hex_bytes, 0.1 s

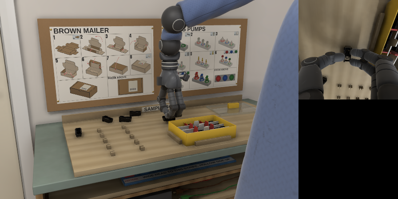R 71 317 989, -1 100 -1, 41 -1 -91, 14, tips 0 -21 159, 15 15 161, -15 15 161. Base. Camera 364, 0 25 97, 100 1 0

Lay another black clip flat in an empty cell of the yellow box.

80D85376A800800800FFF800800800800800800800800800800800800
